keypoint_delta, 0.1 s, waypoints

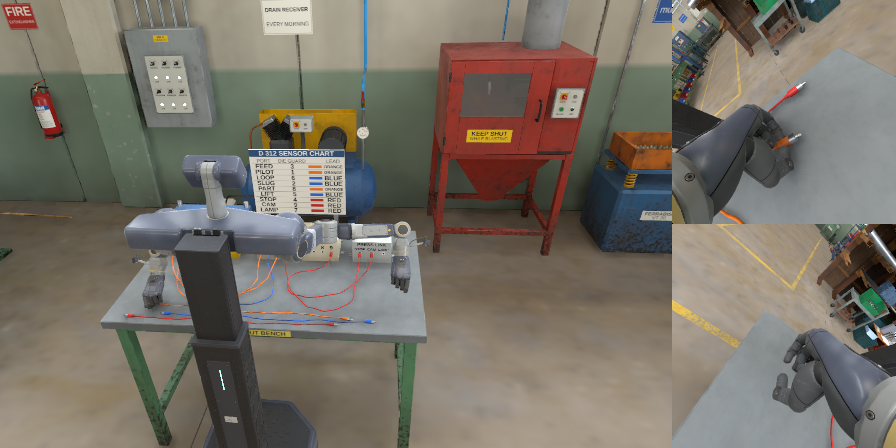R 240 1155 1428, 2 100 0, -9 0 -100, 9, tips 17 30 106, 18 64 108, 6 44 74, -10 41 66, -21 39 59. L -805 1238 1461, -3 100 0, 11 1 99, 0, tips 18 -36 105, 19 -58 106, 7 -43 67, -10 -40 59, -21 -40 54. Base. Camera 1232, -2 51 86, 100 3 0

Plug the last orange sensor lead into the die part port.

R500500500500500505499500496t500500500i500501501m500500500r500500500l500501499 L501499500500500502500500502t502483490i503516492m500500498r500499498l500499498 B500500500
